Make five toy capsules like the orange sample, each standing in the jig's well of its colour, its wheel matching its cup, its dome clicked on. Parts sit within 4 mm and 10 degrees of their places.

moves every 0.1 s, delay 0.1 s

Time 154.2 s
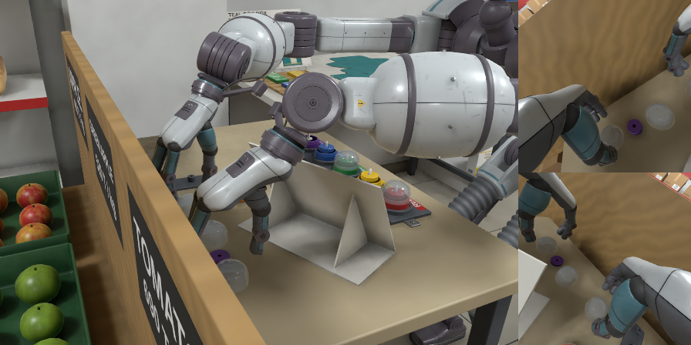C525 R471606454500600500429500430066t522515653i530601655m506602655e528556580 L494607400500600500591500542067t522486653i530399655m506399655e633551409

hold
hold
R500505500 L501505500
R500510500 L500510500
R500514500 L500515500
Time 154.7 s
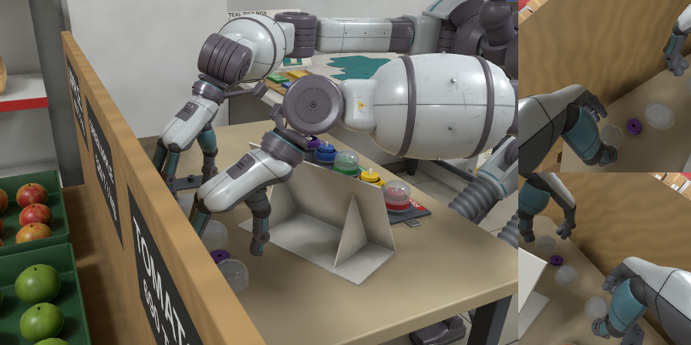C525 R471608454500600500429500430066t522515653i530601655m506602655e528558580 L494609400500600500591500542067t522486653i530399655m506399655e633552409

R500515499 L499516500
R500514500 L500515500e499503500
R501511500t500502500i500498500m500498500 L500510500t500498500i500502500m500502500
R500507500t500505500i500495500m500494500 L500506501t500495500i500505500m500506500
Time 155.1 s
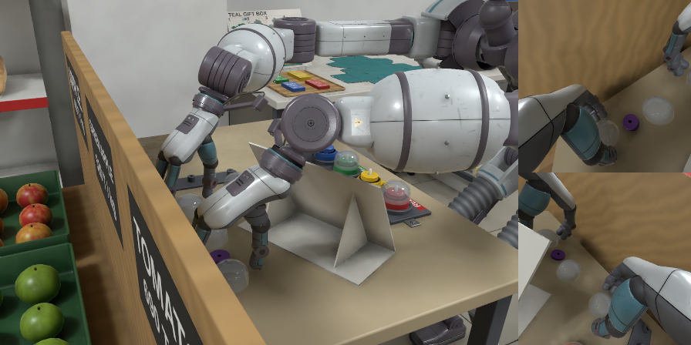C525 R471614453500600500429500430066t522515653i530601655m506601655e527560580 L494614400500600500591500542066t522485653i530399655m506399655e633553409

R500504500t500508500i500492500m500491500e500499500 L501504501t500491500i500508500m500509500
R500502500t500511500i500490500m500489500 L500503500t500489500i500510500m500511500
Rt500511500i500489500m500489500 L500501499t500489500i500511500m500511500
Rt500498500i501500500m500489500 Lt500502500i500512500m500500499
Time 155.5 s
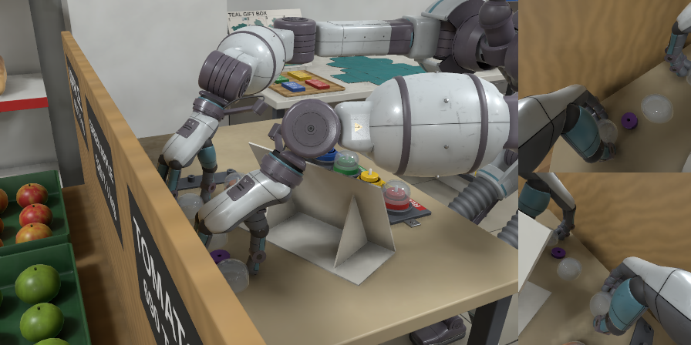C525 R471615453500600500429500430049t521522654i530593655m506591655e527560580 L494616400500600500591500542049t522478654i530408655m506408655e633554409

Rt500502499i500498499m500499499 Lt500497499i500503499m500502499
Rt500511498i500495499m500499498 Lt500489498i499504498m500503498
Rt501520497i500490498m500499498 Lt501479497i499506498m500506499
Rt501519497i500489498m500496498 Li499509498
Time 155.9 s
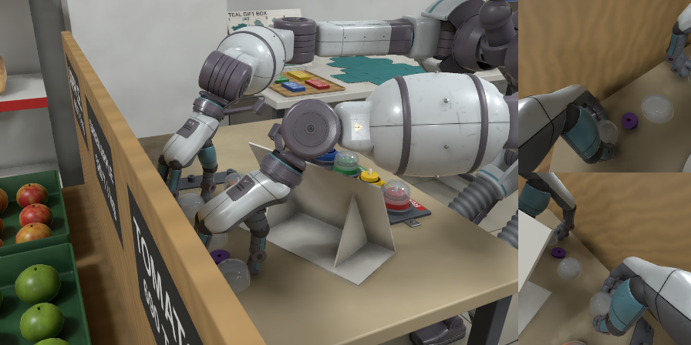C525 R471615454500600500429500430048t521523653i530592654m506590654e527560580 L494616400500600500591500542048t521478653i530410655m506409654e633554409

Rt501518497i500487498m500493499 Lt502481497i500511498m500507499
Rm500493498 Li500512498m500508498
hold
R500499500t501518497i499488498 L500499500
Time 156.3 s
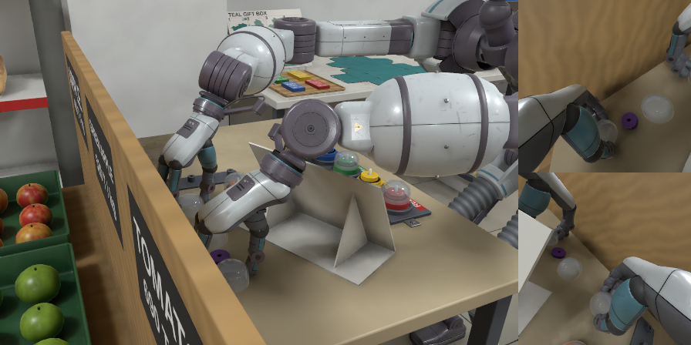C525 R471615454500600500429500430046t522523653i530591655m505589654e527560580 L494616400500600500591500542046t522476653i530410655m505410654e633554409

R500495500 L500495500
R501489501 L500489501
R503480505500499500500 L499480504
R507472512 L497470508
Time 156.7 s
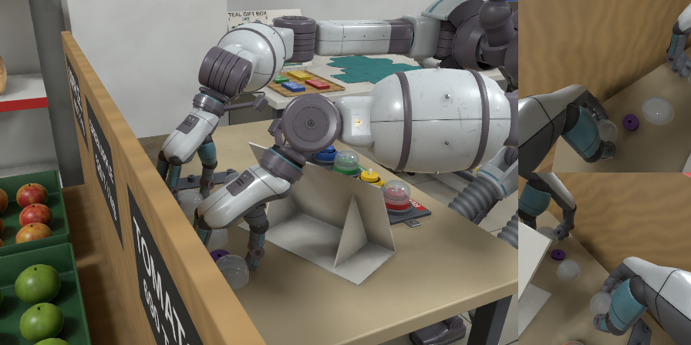C525 R472611454500600500429500430046t522523653i530591655m505589654e527558581 L494612400500600500591500542046t522477653i530410655m505410654e633553409

R513468523500497500500e495482529 L494462518500501500500e493482504
R520468533500496500500e493480540 L491459528500502500500e491480508
R526473539500495500500 L489460537500503500500e489480509
R530478541500495499500 L489465541500504500500
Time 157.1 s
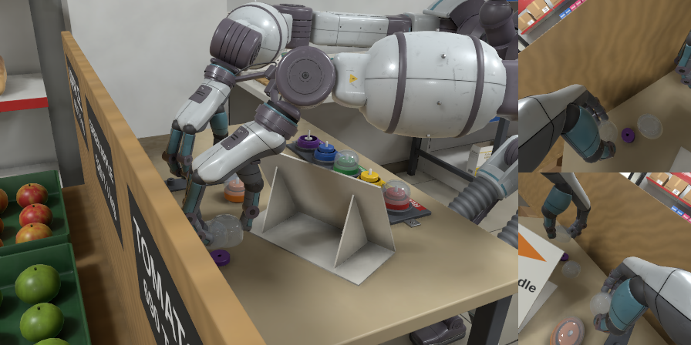C525 R479598466499600500432499426046t522523653i530591655m505589654e525551597 L490595411500600500592500539046t522477653i530410655m505410654e630545411

R534483541500495498500 L490469544500504500500
R536486540500494498500e500494548 L492472547500504499500e489483512
R538489539501494499500e502493545 L495474548500505499500e490482511
R541491538501494499500e503495543 L498476551501506500500e491483509
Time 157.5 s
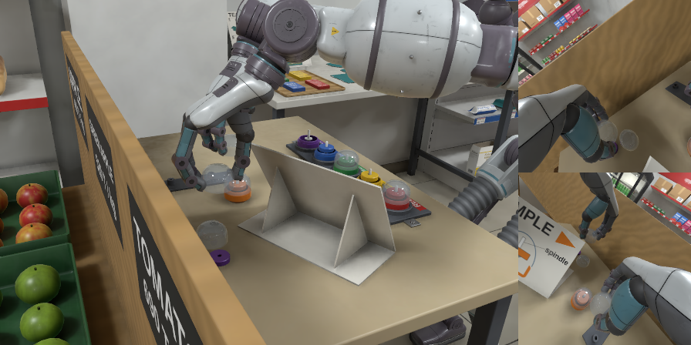C525 R494592483499600499439499421046t522523653i530591655m505589654e524549618 L487583430500600499594500533046t522477653i530410655m505410654e625538416

R543494537501494498500e504499540 L502479551501506500500
R544495535501494498500e506497540 L505481551500506500500
R545497533501494499500 L511484551500506500500
R546498531500494499500 L516484550501507500500t500482497
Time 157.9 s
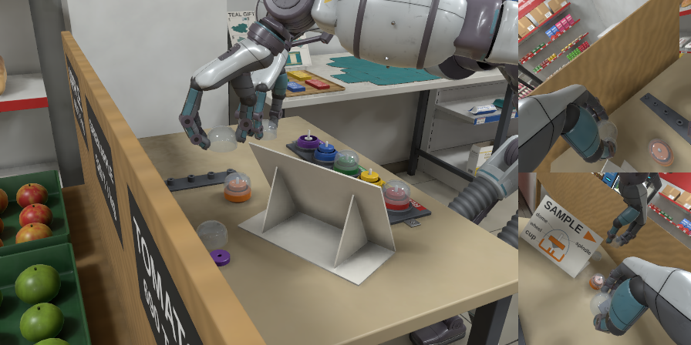C525 R512589498498600499445499416046t522523653i530591655m505589654e527547635 L489575451499600499597501525046t522477653i530410655m505410654e623532418

R549503530501494498500e507501531 L525491547501508499500
R549503527501494498500e507499527 L530492543501508499500
R549506524501494499500e507500523 L538495538501508499500
R548509521501495499500e505504520 L543498533501508499500
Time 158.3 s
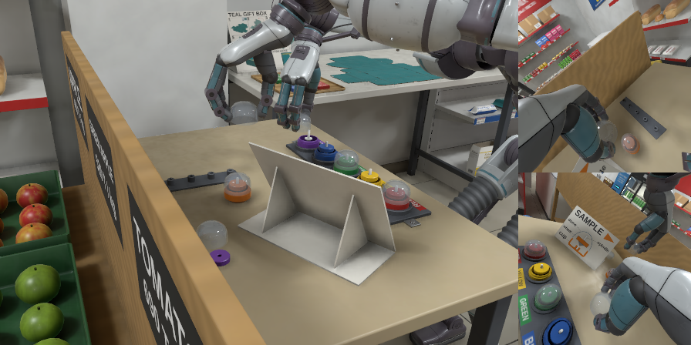C525 R532591510499600500453499412046t522523653i530591655m505589654e529548647 L501572470500600499599500514046t521477653i530411655m505410654e628530416

R541512516501496499500e504504513 L548501526501507500500e527501485
R532518511501496498500e502508507 L551509520501507499500e530506483
R516514504 L552506513501507499500e535503482
R507514501 L554512508501507498500e536508482
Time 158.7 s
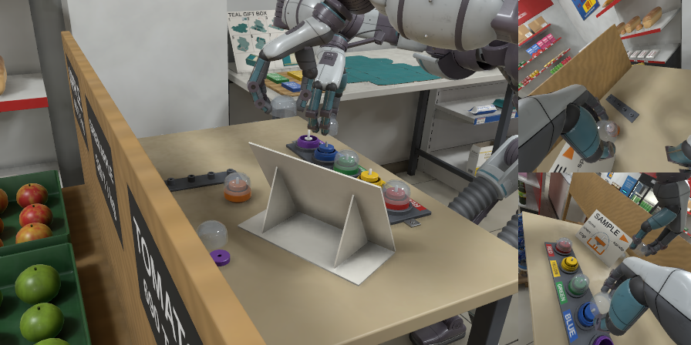C525 R546597515499600500457499410046t522523653i530591655m505589654e531551651 L522573479499600499600501504046t521477653i530411655m505410654e640531409

L554514503501506498500e539509482
L553516500501505499500e541511483
R500500500 L552519497501505499500e544514483
L551522494501505499500
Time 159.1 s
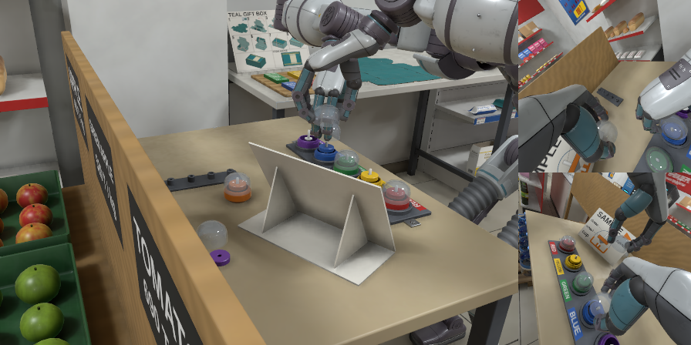C525 R546599515500600500457500410046t522523653i530591655m505589654e530552651 L544580480499600500600501496046t521477653i530411655m505410654e658536402

Rt500518497m501495499 L547526492501504499500
L542531491500503498500
L530533492500502498500
L518531494e521512495
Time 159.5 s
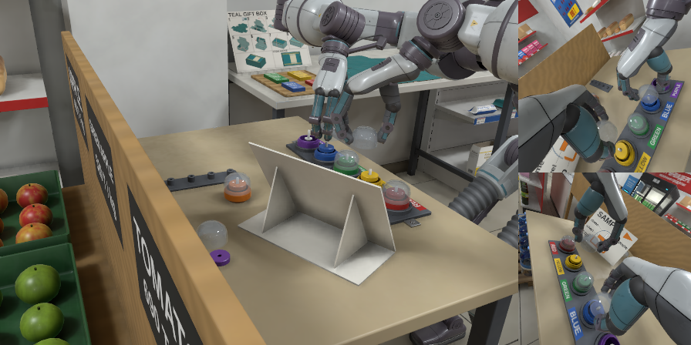C525 R546599515500600500457500410046t521524653i530591655m506589654e531552651 L562591477499600500600501491046t521477653i530411655m505410654e674544397

L508524497
L503516499
L501508500
L500502500
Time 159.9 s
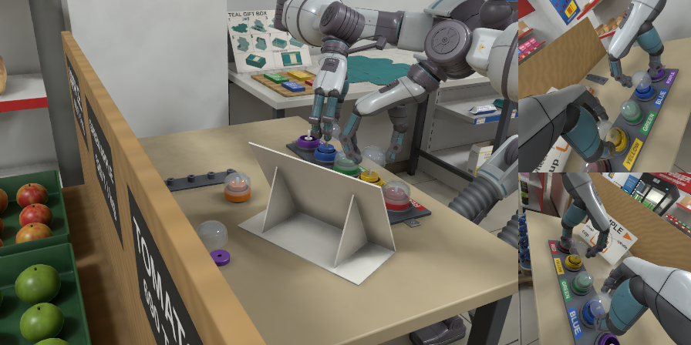C525 R546599515500600500457500410046t521524653i530591655m506589655e531551651 L564599476500600500600500491046t521477653i530411655m505410654e677547397

R500500500
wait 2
R499505500t502528494i500481496m500491498 L500505500t503472493i500517496m501511497
R499510500t504538489i500474493m500487496 L500510501t504461488i499524493m501515495
R499515500t504539488 L500514501t504460488i499525493
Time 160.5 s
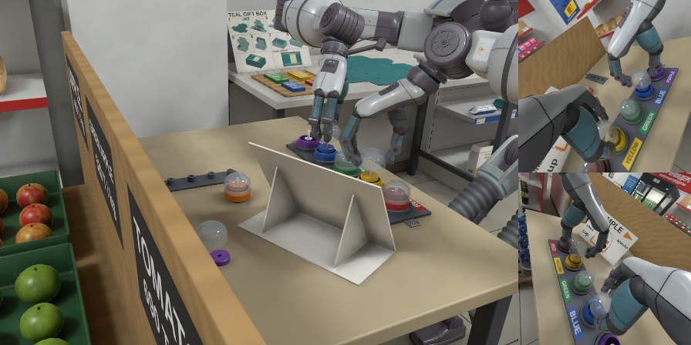C525 R546601515500600500457500410044t521524653i530590654m506588655e530553651 L564601476500600500600500491045t521475653i530411655m506410654e676547397

R499515500t504540488i499473492m501486496 L500515500t504460488i499526493m501517495
R500514500 L501514500
R501511500i499472492 L501512500
R501509500 L501510500
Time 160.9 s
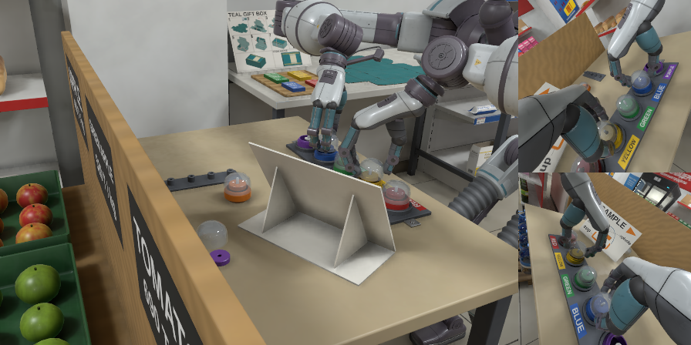C525 R546606515500600500457500410043t521525653i530590654m506588655e530555651 L564606476500600500600500491043t521475653i530412655m506411654e676549396

R500509500 L500509500t503466490i500521494m500513496
R500511500 L500510500t503471493i500517496m500511497
R500515500 L500513500t503467491i500520495m500513496
R500518500i499474493m500486496 L500516499t504462489i499522494
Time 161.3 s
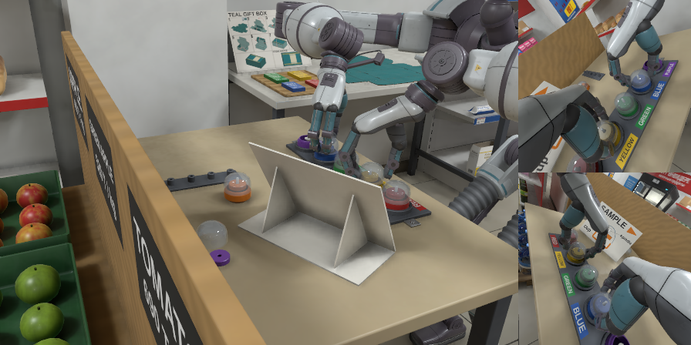C525 R546608515499600498457498410044t521524653i531589654m506588654e530558651 L564608477499600500600501491045t521477653i530412654m506411654e676551396

R499520500e499505500 L499519499t504459487i499526492m501514496
L500519499e498502500
R499515500 L500517499
R499509500 L500511498
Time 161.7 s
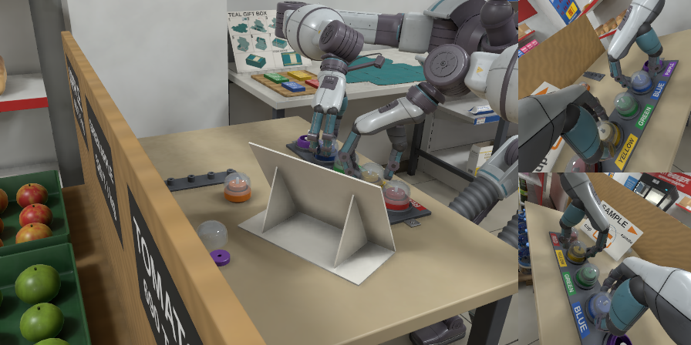C525 R546609515499600499457499410045t521523653i531590654m505588654e530557651 L564608477497600500600503491046t521478653i530413654m506412653e677551396

R499502500 L500504498
R499496500 L499498499
R500491500 L499493499
R500491500t504539489i498474493 L500493499
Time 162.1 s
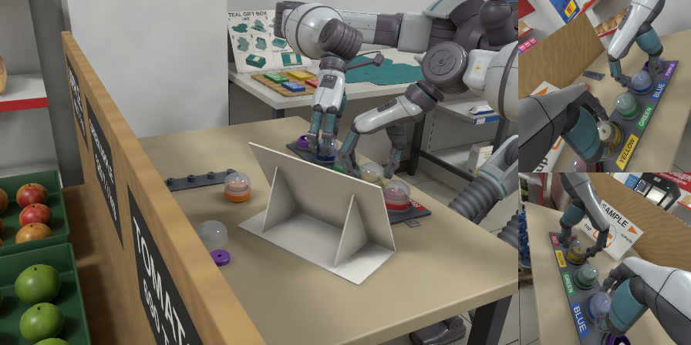C525 R545607515500600500457500410045t521523653i531590655m505588655e530556651 L563607476500600500600500491046t521478653i530412654m506411654e676550396

R501495500t503532492i498479495m501488496
Rt503530493i498480495m501489496
hold
hold
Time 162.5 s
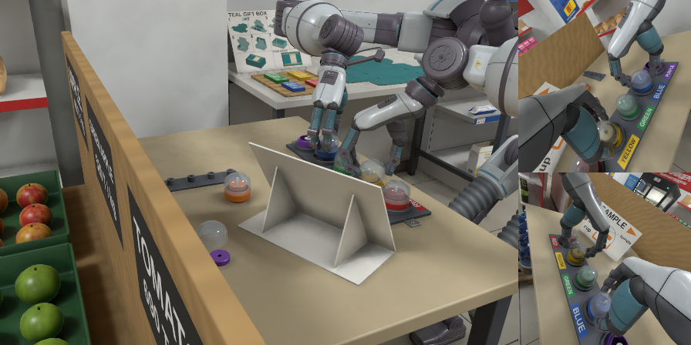C525 R546606515500600500457500410046t521523653i530591655m505588655e530555651 L564606476500600500600500491046t521478653i530412654m506411654e676550396

Rt502535491i499477494m501488496
Rt503539489i499475493m501487496
Rt503542487i499472492m501486495
R500501500t502533492i500479495m501489497 Lt504460489i500524493
R500505500t500511498i500493499m501496499 L500498500t503465492i500521495m501513497
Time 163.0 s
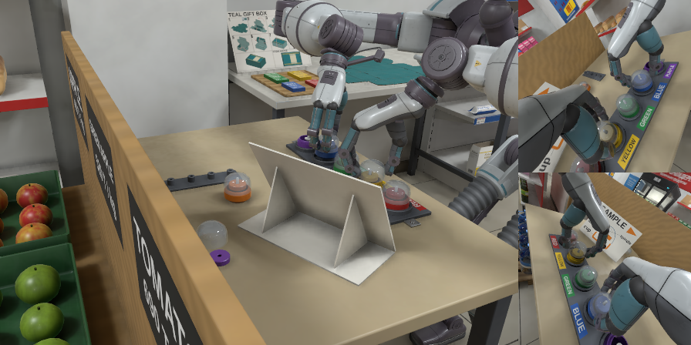C525 R546606515500600500457500410046t521523653i530590655m504588654e530555651 L564606476500600500600500491046t521478653i530412654m506411654e676550396

R500509500t500499500i500501500m500501500 L500496500t503469493i499518496m500511497
R500508500 L500492500t502472494i498516496
R500505500t500499500i499501500m500501500 L500489500t502474495i499516496m500510497
L500487500t502475495i499515496
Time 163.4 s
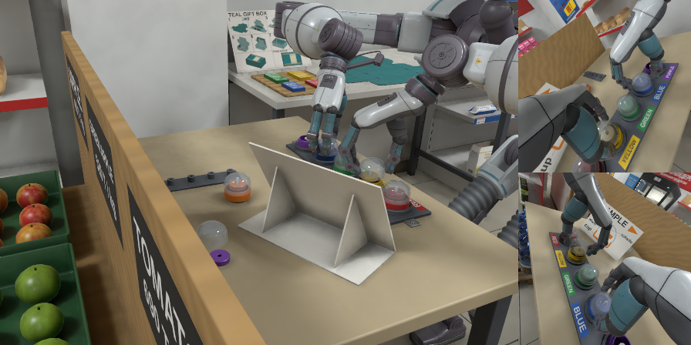C525 R546608515500600500457500410050t521521653i530593655m504590655e530557651 L564603476500600500600500491047t521478653i530412655m505411655e676549396

Rt500498500i500502500m500503500 L500488500t502476496
R500498501t501495500i500506500m500508500 L500491500500501500500t502477496i499514497m501509498e501493501
R500494501t501493500i500510499m501513499 L499495500i500513497
R500486500t500496500i500507500m501509500 L500498500m501508498
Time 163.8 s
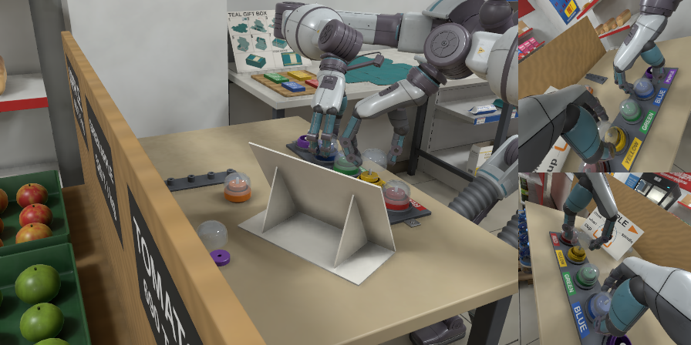C525 R546608515500600500457500410058t521518653i530596655m504595655e530557651 L564599476500600500600500490047t521479653i530412654m505411655e677547397

R500481499t500499500i500502500m501503500e500488500 L500499500
R500478499e501484498 Lt502478496
R500479500
R500483500
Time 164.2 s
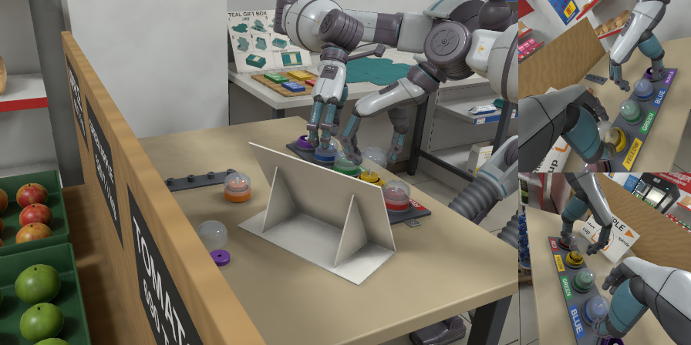C525 R546600515500600500457500410065t522515653i530601655m506601655e531551651 L564599476500600500600500490047t522479653i530412654m506411655e677546397

R500491500 Li499512497
hold
hold
R500500500
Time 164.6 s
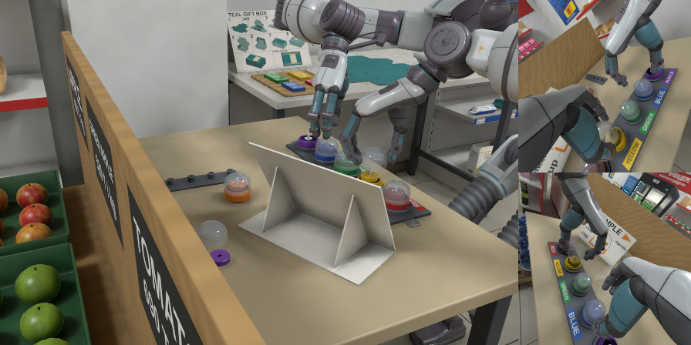C525 R546597515500600500457500410065t522515653i530601655m506600655e531551651 L564599476500600500600500490047t522479653i530412654m506411655e677546397

hold
Lt501474495i499515497m501510497
L500505500t503462490i499523493m501514495
L501510500t503457488i499526492m501516494
L501514500
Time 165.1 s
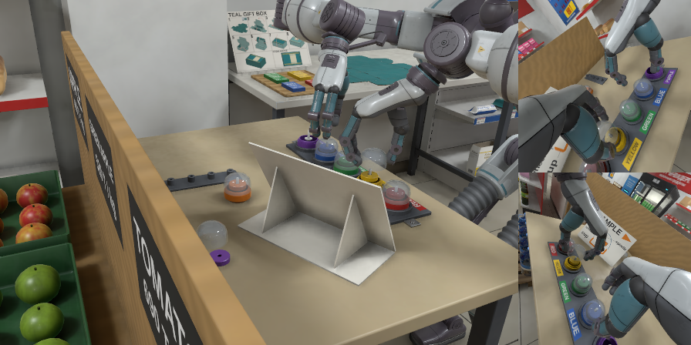C525 R546597515500600500457500410065t522515653i530601655m506600655e531550650 L564600476500600500600500490047t522479653i530412654m506411654e677546397

L500515500
L500514501
L500512501
L500510500
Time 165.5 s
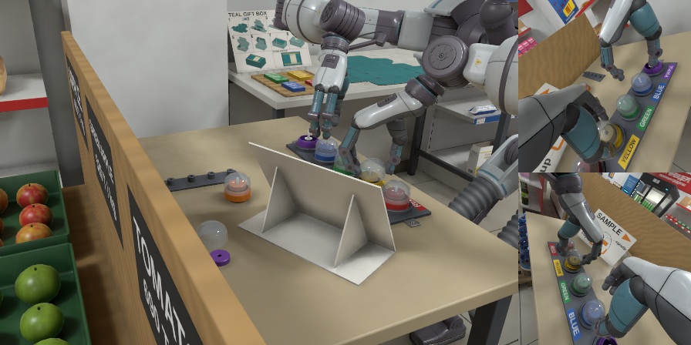C525 R546597515500600500457500410065t522515653i530601655m506600655e531551651 L564606477500600500600500490046t521479653i530413654m506412654e676549396

L500510500
L500511500
L501515500
L501519500t504456487m500514497
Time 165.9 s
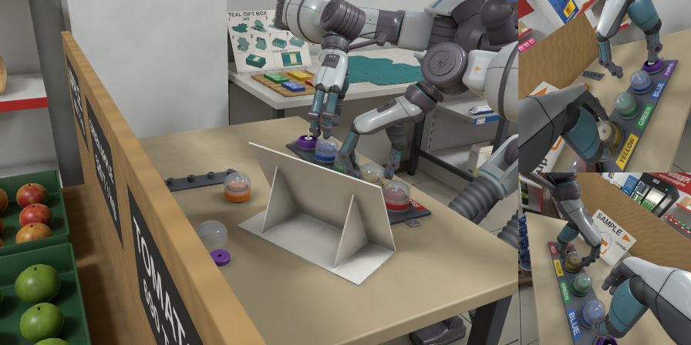C525 R546596515500600500457500410065t522515653i530601655m506600655e531550650 L564608477499600500600501490046t521479653i530414654m506412653e676551396

L501522499
L501522499
L501520499
L501513499
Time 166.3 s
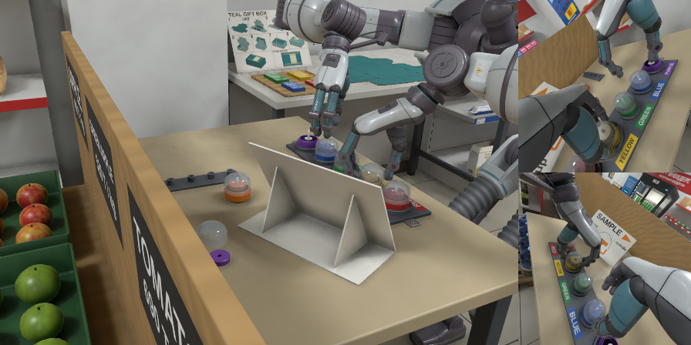C525 R546596515500600500457500410065t522515653i530601655m506600655e531551651 L564608477497600500599503490046t520480653i530414653m505413653e677552396

L501504499
L500497499e498493500
L500493499
L500493500
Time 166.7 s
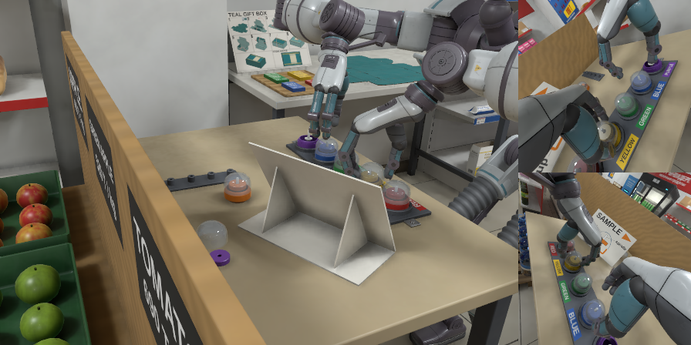C525 R546597515500600500457500410065t522515653i530601655m506600655e530551650 L564607476500600500600500490046t521479653i530413654m505412655e677550396

hold
hold
hold
hold
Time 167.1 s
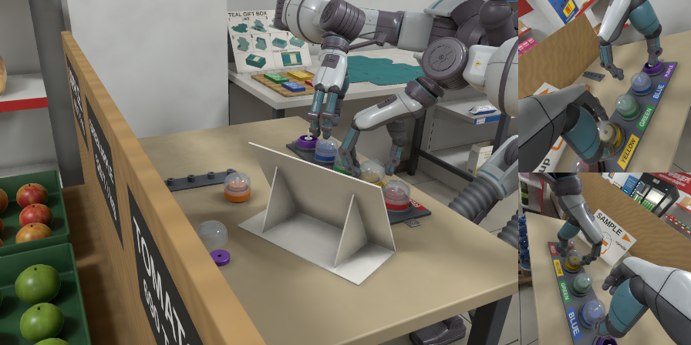C525 R546597515500600500457500410065t522515653i530601655m506600655e530551650 L564606476500600500600500490046t521479653i530413654m505412655e676549396

hold
L499498501497500500500
L498496503493500500500
L498495504491500500500
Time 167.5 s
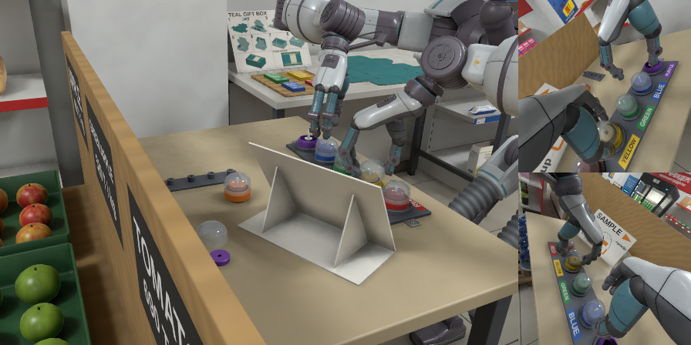C525 R546597515500600500457500410065t522515653i530601655m506600655e530551650 L563605477500600496600499490046t521479653i530413654m505412655e674548397

L498496503492500500500
L499497502495500500500
hold
L500500500
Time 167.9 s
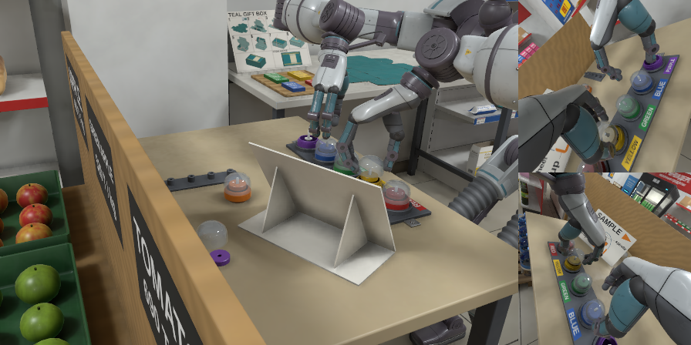C525 R546597515500600500457500410065t522515653i530601655m506600655e530551650 L563604477500599488600499490046t521479653i530413654m505412655e670546397

Lt504457488m502515495
L500501500
L500505500
L500509500
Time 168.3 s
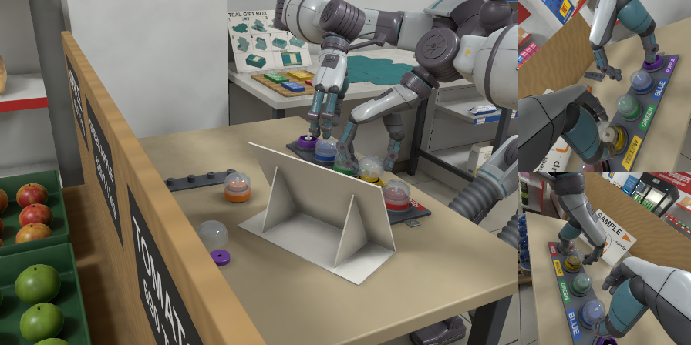C525 R546597515500600500457500410065t522515653i530601655m506600655e530551650 L563605477500599488600499490046t521479653i530413654m506411655e670546397

R500500500 L500511500
L500509500
L500508500
L500508500
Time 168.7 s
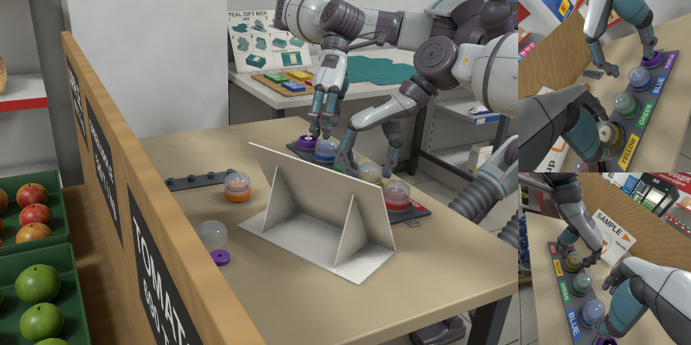C525 R546597515500600500457500410065t522515653i530601655m506600655e531551651 L563608477500599488600499490046t521479653i530413654m506411655e669548397

L500510499
L500512499e498502501
L500516499
L500518499
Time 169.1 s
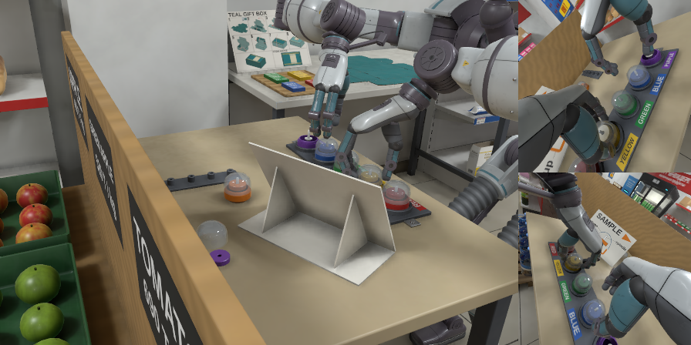C525 R546596515500600500457500410065t522515653i530601655m506600655e530551650 L563609478499599488600499490046t520479653i530413654m506412654e669548397

L500518498
L500517498
L500511498
L500503498
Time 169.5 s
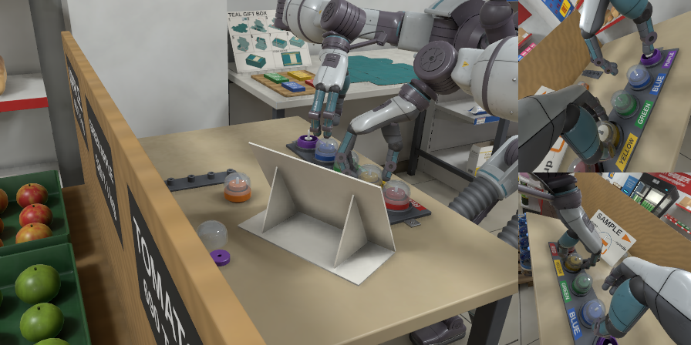C525 R546596515500600500457500410065t522515653i530601655m506600655e530551651 L563610478499599488600499490046t520479653i530413654m506412654e669549397

L500497498
L500492499500500500500
L500491499
hold
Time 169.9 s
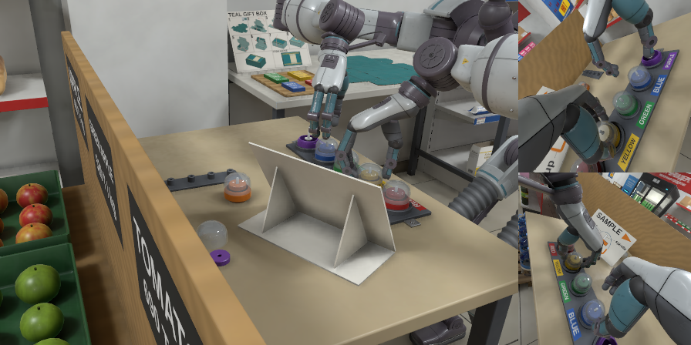C525 R546597515500600500457500410065t522515653i530601655m506600655e530551650 L563607477500599488600499490046t521479653i530413654m506411655e669548397

hold
hold
L500506500t503467492i500519495m500511496
L500510500t501488499i500507499m500504499
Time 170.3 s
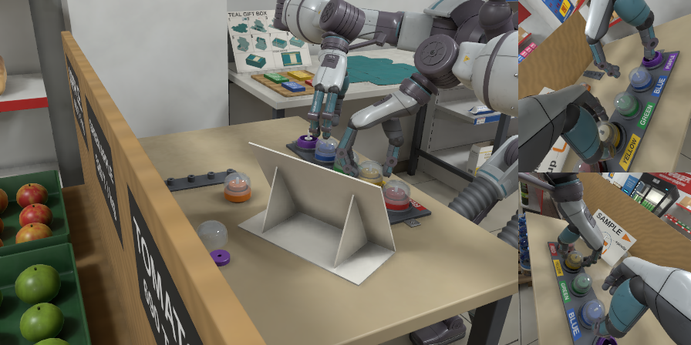C525 R546597515500600500457500410065t522515653i530601655m506600655e530551650 L563608477500599488600499490046t521479653i530413654m506411655e669548397

L500508500t500501500i499500500m501500500e499500500
L500504500i499499500m500499500
hold
Lt500499500i500499500m500499500
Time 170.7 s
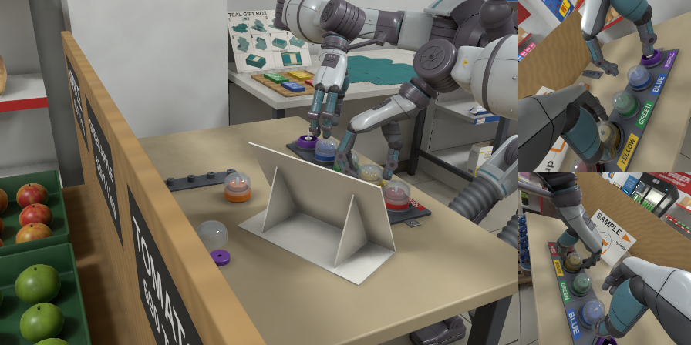C525 R546596515500600500457500410065t522515653i530601655m506600655e531551651 L563609477500599488600499490051t521482653i530411654m506410654e669548397

L500499499t500502500i500497500m500497500
L500494499t500504500i500493500m500492500
L500485500t500506500i500488500m500489500
L500477500t500503500i500492500m500492500
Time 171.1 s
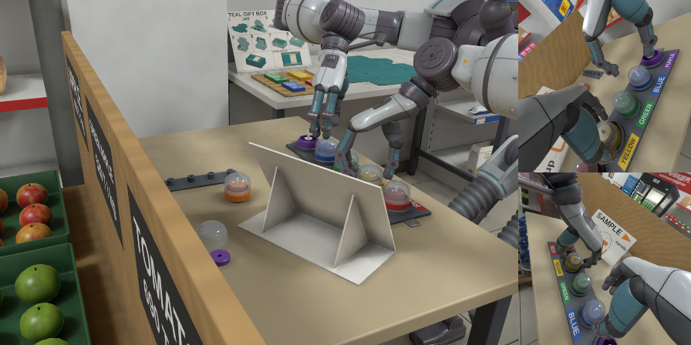C525 R546597515500600500457500410065t522515653i530601655m506600655e531551651 L563607477500599488600499490061t521485653i530404654m506403654e669547397

L500472500t500501500m500497500
L500474500t500498500e502488501
L500481500e500489502
L500488500
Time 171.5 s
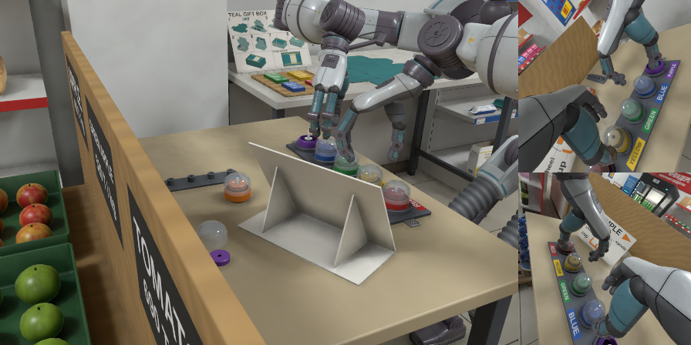C525 R546597515500600500457500410065t522515653i530601655m506600655e531551651 L563597477500599488600499490065t521485653i530400654m506400654e670543398

L500494500
L500499500
hold
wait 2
B499502500
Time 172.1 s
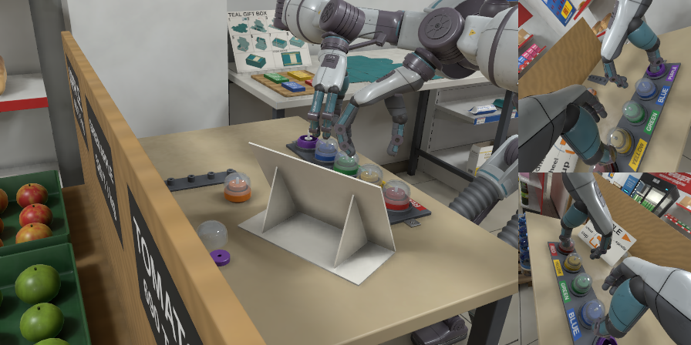C525 R546597515500600500457500410065t522515653i530601655m506600655e531551651 L563595477500599488600499490064t521484653i530400654m506400654e670542398

B499508500
B498514500
B497520500
B496525500
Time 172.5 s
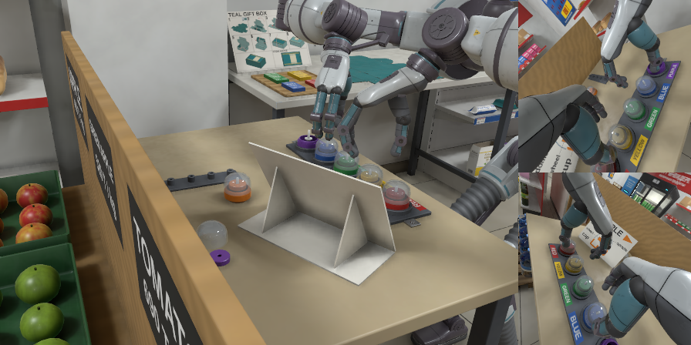C525 R548597511500600500457500410065t522515653i530601655m506600655e533551646 L565595473500599488600499490064t521484653i530400654m506400654e673542394

B495530500
B495533500
B495535500
B495537500
